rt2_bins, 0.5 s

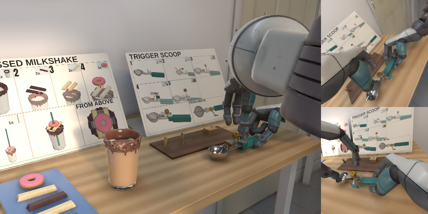R 679 134 19, 9 69 -72, 99 -13 -1, 13, tips 24 34 153, 24 80 155, 9 55 78. L 684 222 96, 0 0 -100, -82 57 0, 50, tips 22 -23 153, 34 -93 155, 9 -94 155. Camera 223 967 396, 70 -66 -29, -68 -73 2

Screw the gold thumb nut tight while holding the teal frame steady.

0 127 113 154 128 128 128 170 126 115 128 126 142 127 128 128 138 130 150 152 128 128 128 146 128 128 128 128 128 128 128 128 128
